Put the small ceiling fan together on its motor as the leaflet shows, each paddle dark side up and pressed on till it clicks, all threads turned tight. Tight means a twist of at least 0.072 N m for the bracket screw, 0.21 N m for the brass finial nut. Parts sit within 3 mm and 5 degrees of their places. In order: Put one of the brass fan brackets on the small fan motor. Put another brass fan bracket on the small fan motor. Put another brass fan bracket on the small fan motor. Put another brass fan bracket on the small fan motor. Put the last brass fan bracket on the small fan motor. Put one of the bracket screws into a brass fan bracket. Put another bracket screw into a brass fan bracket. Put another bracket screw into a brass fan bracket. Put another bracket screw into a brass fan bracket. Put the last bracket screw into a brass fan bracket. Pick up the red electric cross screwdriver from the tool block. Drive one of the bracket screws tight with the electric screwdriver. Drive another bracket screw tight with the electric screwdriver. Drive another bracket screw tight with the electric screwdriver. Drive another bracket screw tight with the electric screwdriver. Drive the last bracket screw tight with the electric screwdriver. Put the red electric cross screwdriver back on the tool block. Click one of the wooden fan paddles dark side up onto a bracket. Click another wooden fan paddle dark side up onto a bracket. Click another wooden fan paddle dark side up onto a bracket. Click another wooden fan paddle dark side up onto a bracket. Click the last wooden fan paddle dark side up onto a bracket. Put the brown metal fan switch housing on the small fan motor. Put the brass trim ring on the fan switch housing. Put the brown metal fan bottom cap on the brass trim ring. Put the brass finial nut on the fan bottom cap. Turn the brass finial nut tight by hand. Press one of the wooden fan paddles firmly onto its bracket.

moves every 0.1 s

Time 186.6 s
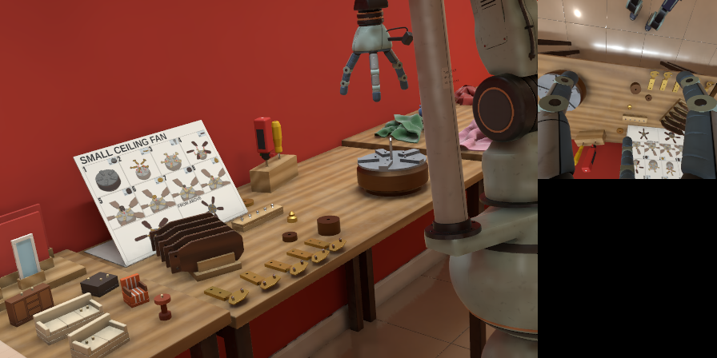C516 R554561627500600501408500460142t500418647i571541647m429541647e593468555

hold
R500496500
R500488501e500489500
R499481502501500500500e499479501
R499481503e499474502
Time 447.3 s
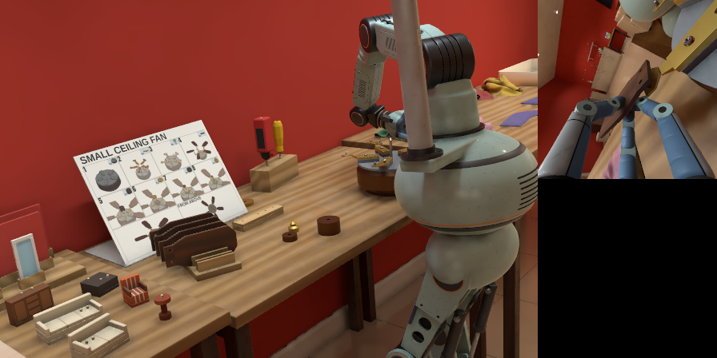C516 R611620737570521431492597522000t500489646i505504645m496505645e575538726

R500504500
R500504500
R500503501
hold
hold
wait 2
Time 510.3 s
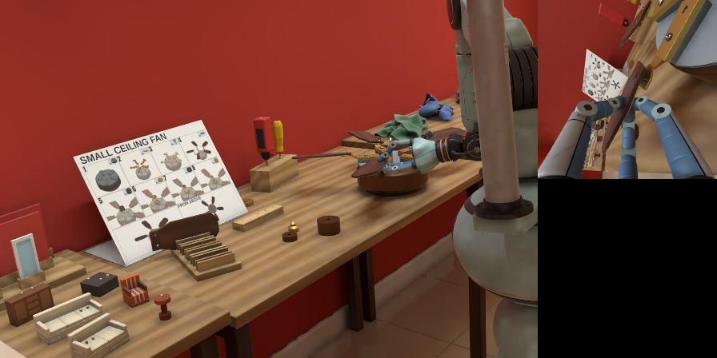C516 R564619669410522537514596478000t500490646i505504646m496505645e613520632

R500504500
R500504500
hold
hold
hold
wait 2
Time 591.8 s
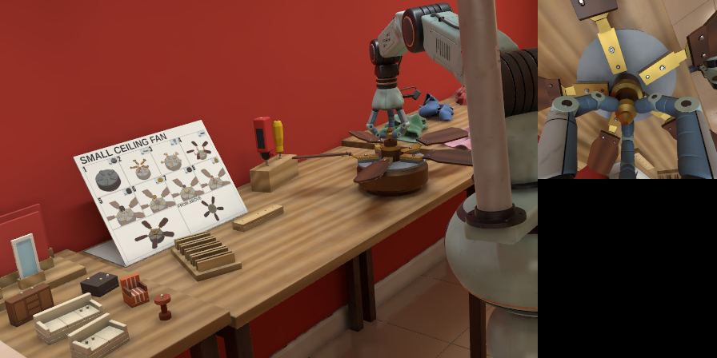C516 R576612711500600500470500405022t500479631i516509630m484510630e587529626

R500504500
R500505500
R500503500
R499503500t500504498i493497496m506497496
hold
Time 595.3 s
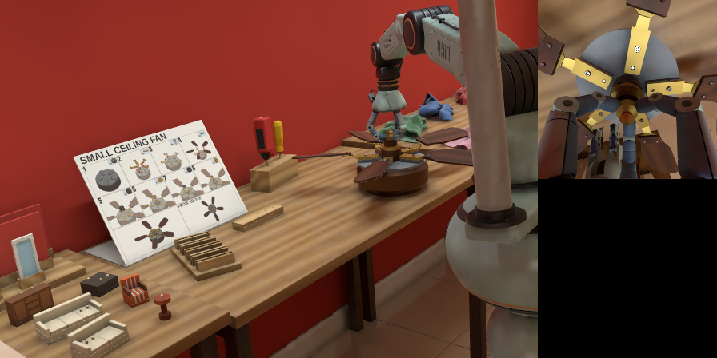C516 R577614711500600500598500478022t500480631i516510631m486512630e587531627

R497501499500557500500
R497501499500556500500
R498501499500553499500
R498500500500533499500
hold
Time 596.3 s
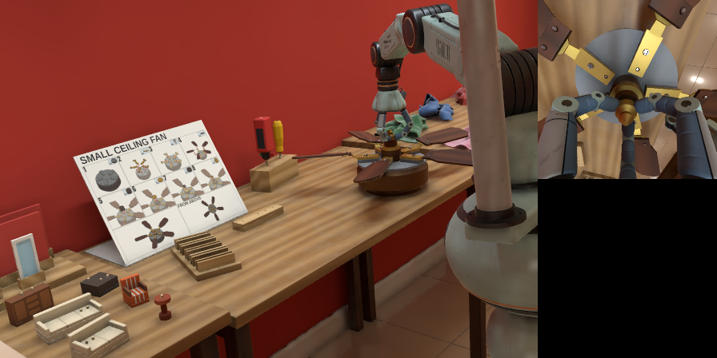C516 R577614711500600500539500408022t500479632i515510630m485510630e587530627

hold
R500500500
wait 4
Rt500502499i496498498m503497498
Rt500499500i501500500m500500501
Rt500498500i502501500m498501500
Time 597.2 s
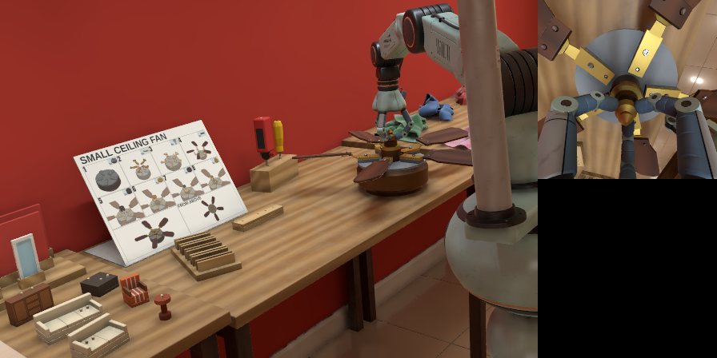C516 R577614711500600500540500408024t500478632i516510631m484510631e587530627

Rt500496500i504502500m496502500
Rt500496500
Ri503502500
Ri503501501m497501501
Ri503501502m497501502
R499500500500485500500t500500501
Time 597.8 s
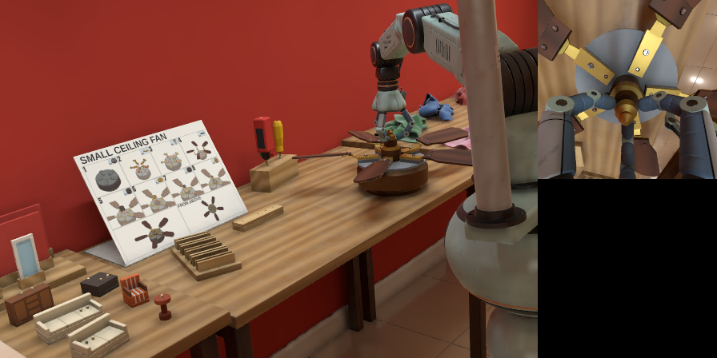C516 R577614711500600500540500408034t500474632i521512631m479512631e587530627

R498500500500461500500i502501501m498501501
R498500500500446500500
R499500500500442500500
R500500500500442501500
R500500500499442501500
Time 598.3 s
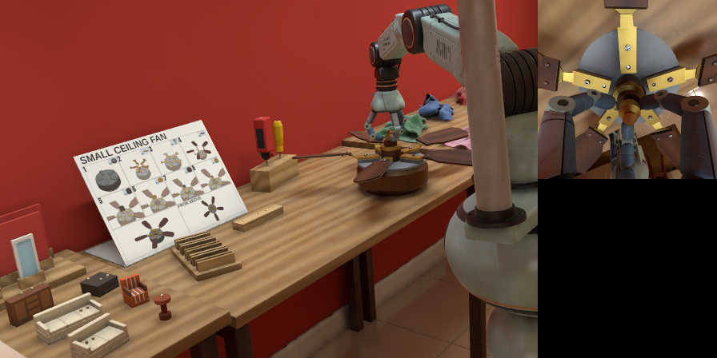C516 R576614711500600500597500477036t500474633i522513632m478513632e586530627

R501500500500442500500
R500500501500443500500
R500499501500442500500
R500500500500442500500
R500500500500442501500
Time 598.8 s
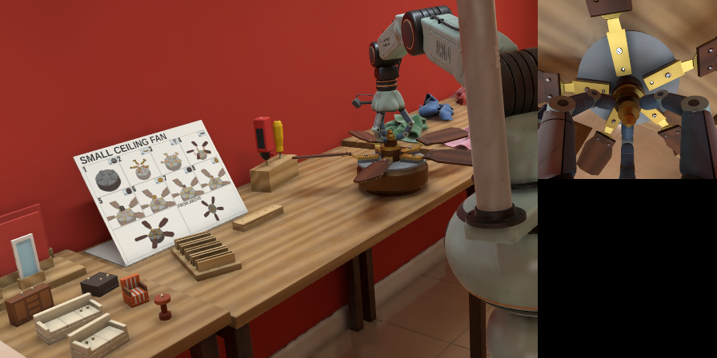C516 R576614711501600500565499576036t500474633i523513632m478513632e586531627

R500500500500442501500
R500500500500443500500
R500499500500443500500
R500500500500442500500
R500500500500441500500
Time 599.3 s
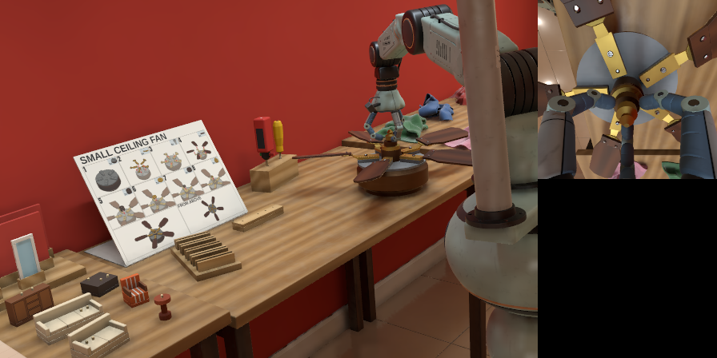C516 R576614711500600500462500592036t500474633i523513632m478513632e586530627

R500500500500442500500
R500500500500443500500
R500500500500442500500
R500499500500442500500
R500499500500442500500
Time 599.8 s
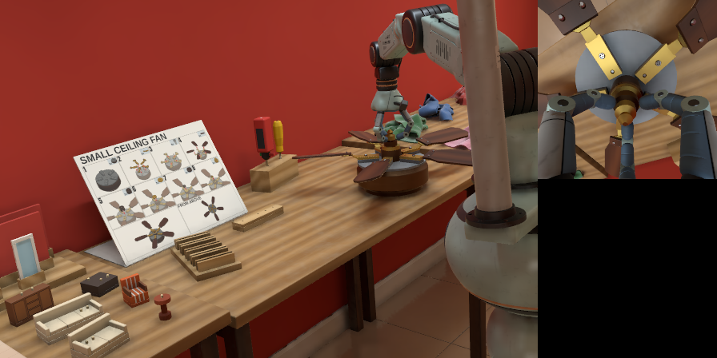C516 R576613711500600501400500508036t500474633i523513632m478513632e586530627

R500500500500442500500
R500500500500443500500
R500500500500443501500
R500500500500442501500
R500500500500442500500
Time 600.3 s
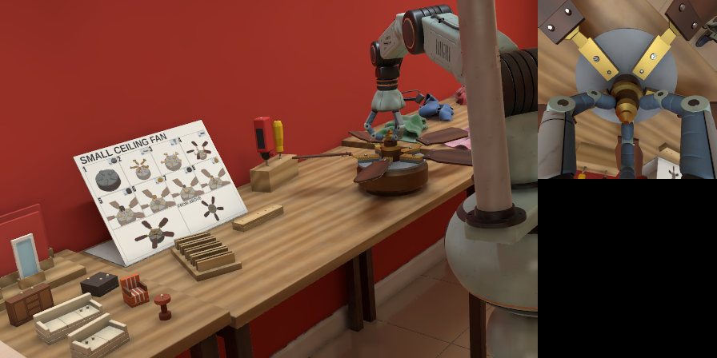C516 R576613711499600500447500415036t500474633i523513632m478513632e587531627

R500500500500458500500
R500500500500481500500
hold
hold
Rt500506500i494496500m506497500
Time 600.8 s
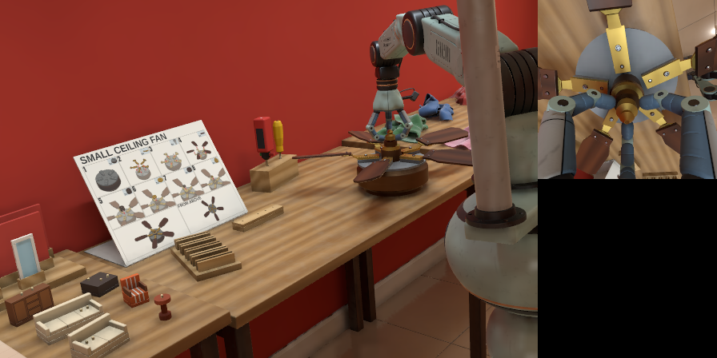C516 R576613711500600500483500401036t500474633i522513632m478513632e587531627

Ri491494500m509495500
Ri494496500
Rt500499500i499500500m504497500
R499500501t500500499i497498498m501499499
Rt500503497i494496496m504498497
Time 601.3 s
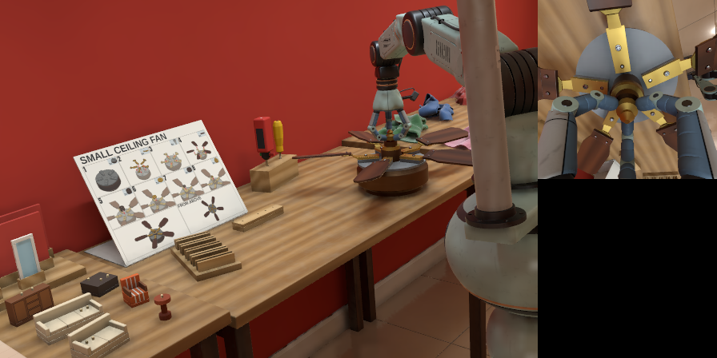C516 R576613711500600500483500401024t500478633i518510633m485509633e587531627

Rt500505497i491495494m506496495
Rt500505497i490494494m507496495
R500499500500505500500t500505497i490494493m508495494
R500499500500527500500t500506497i489493493
R500499501500548500500m508495494
R500499501500556499500t500505497i490495494m507495495
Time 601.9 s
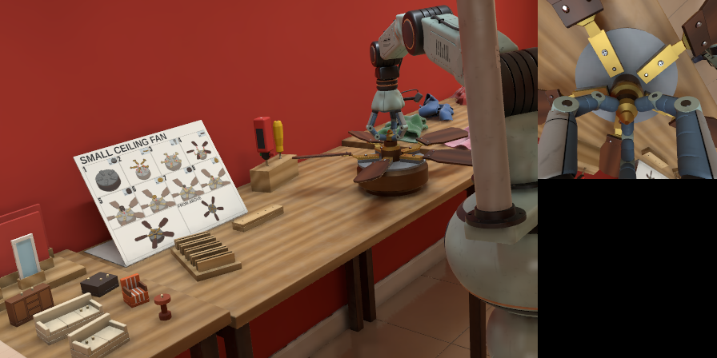C516 R576614711500600500447500415022t500479632i517509632m486509632e587531627

R500499500500557499500t500506497i489494493m508495494
R500499500500558500500
R500499499500558500500
R500499499499559499500
R500499499499558499500
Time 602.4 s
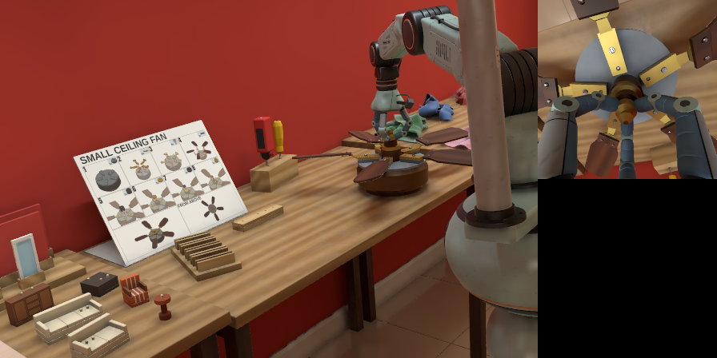C516 R576614711500600500400500508022t500479632i516509632m485508632e587532627

R500499499500557500500
R500499499500558500500
R500499498499558500500
R499499498499558500500
R499500498499558499500
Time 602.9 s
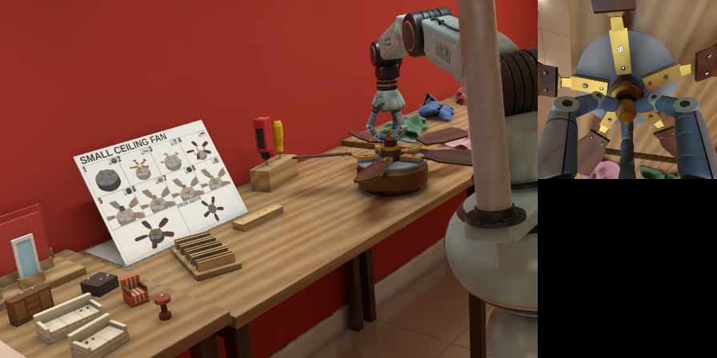C516 R577614712500600500461500592022t500480632i515510632m484509632e587532627

R499500498499558499500
R499500498500558500500
R498500498500558500500i491494494m511494493
R498500498499558500500
R498500498499558500500
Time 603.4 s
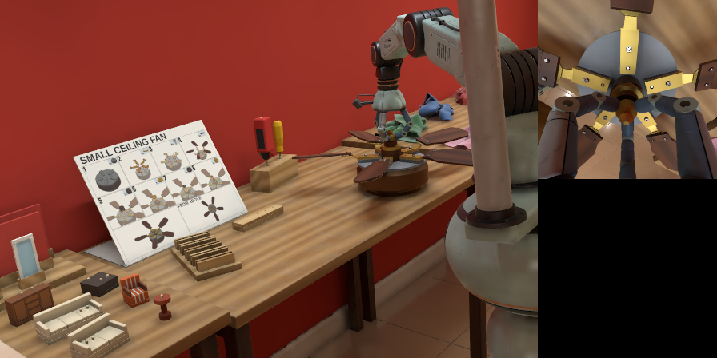C516 R577614711500600500564501577022t500480632i515510632m484510632e587532627

R497500498499558499500
R497500499499558499500
R497500499500558500500
R497500499500558500500
R497500499499557500500
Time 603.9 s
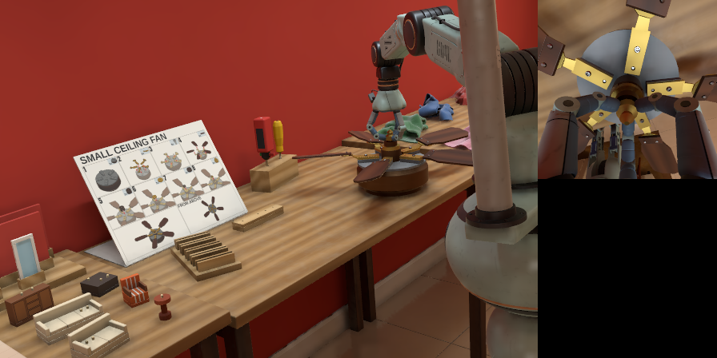C516 R577614711499600500598501478022t500480632i516510632m485510632e587531627

R497500500499558499500
R497500500500558499500
R497500500500553500500
R498499500500531500500
R498499501500510500500i488495493m508492493
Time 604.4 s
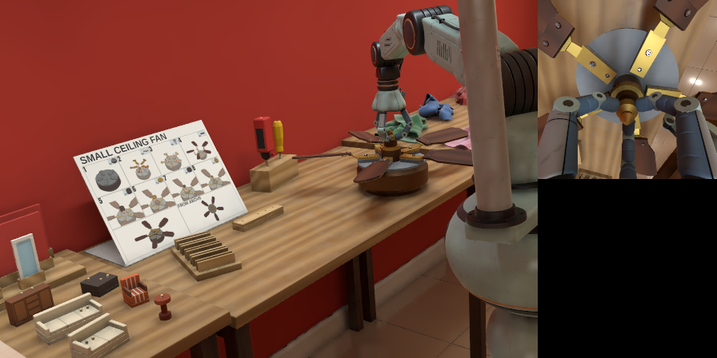C516 R577614711500600500541500409022t500480632i517509632m486510632e587531627

hold
hold
R500500500500500500500
hold
hold
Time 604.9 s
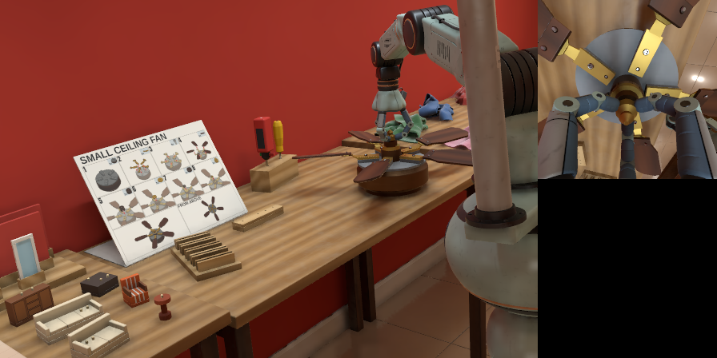C516 R577614711500600500538500408022t500480632i516510632m485509632e587531627

hold
R500500500500500500500
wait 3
Rt500505497i491496495m509494494
Rt500502499i496498498m504497498
Rt500499500i501500500m499500500
Rt500497500i502501500m498501500
Rt500496500i504502500m496502500
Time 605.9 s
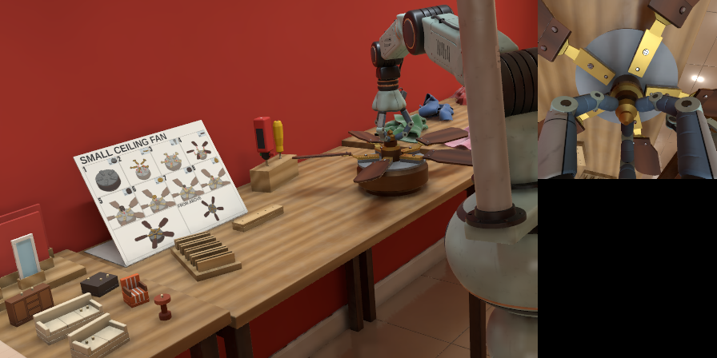C516 R577614711500600500539500408026t500477632i517511632m483510632e587531627

Rt500494500i506503500m494504500
Rt500497500
hold
R500500500500499500500
R499500500500481500500
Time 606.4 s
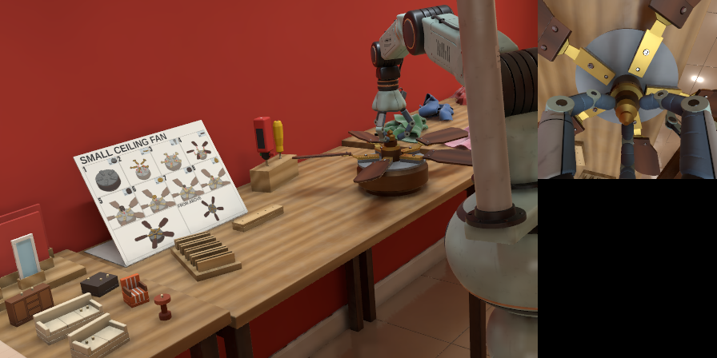C516 R577614711500600500542500409037t500474632i523513633m478513632e587531627

R498499501501458501500t500500501
R498499501501445501500
R499499500500442500500
R500500500500443500500
R500500500501442501500
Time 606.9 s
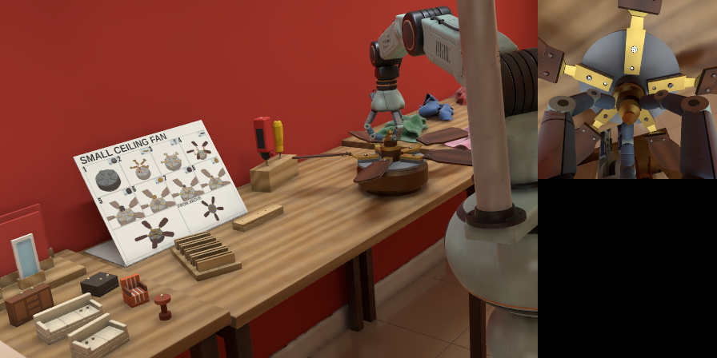C516 R576614711500600500599500490037t500474633i523513633m477513632e587531627

R500500500501442501500
R500500500500442500500
R500500500500442500500
R500500500500441501500
R501500500500443501500
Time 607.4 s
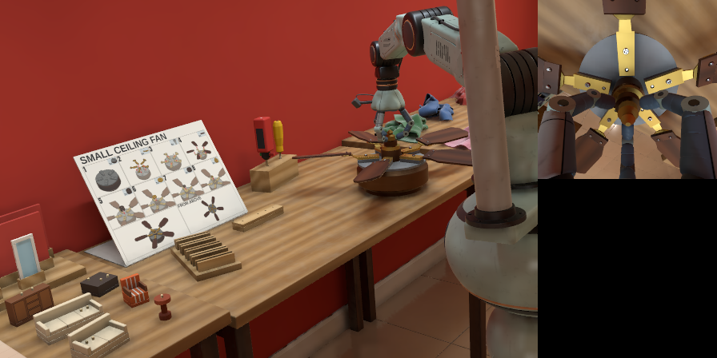C516 R576613711499600500554501584037t500474633i523513633m477513632e587531627

R500500500501443500500
R500500500501442500500
R500500500500442500500
R500500500500442500500
R500500500500442500500
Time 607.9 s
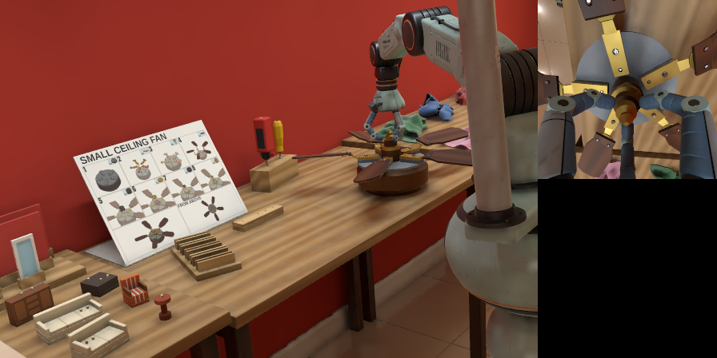C516 R576613711500600500450500587037t500474633i523513633m477513632e587531627

R500500500500441501500
R500500500500442501500
R500500499500442500500
R500500499501443500500
R500500500501442500500
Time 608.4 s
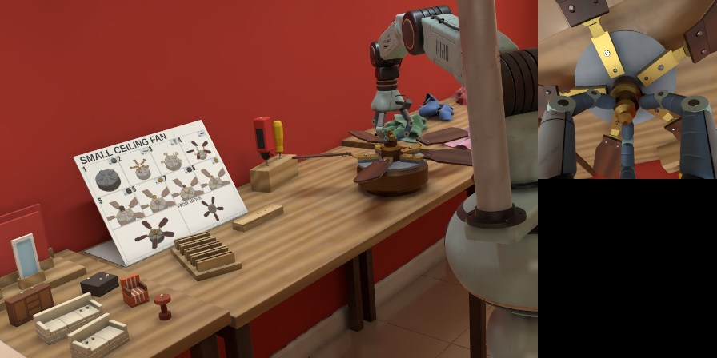C516 R576614711500600500400500495037t500474633i523513633m477513632e587531627

R500499501500442500500
R500500500500442500500
R500500500500441500500
R500499500500442500500
R500500500500443501500
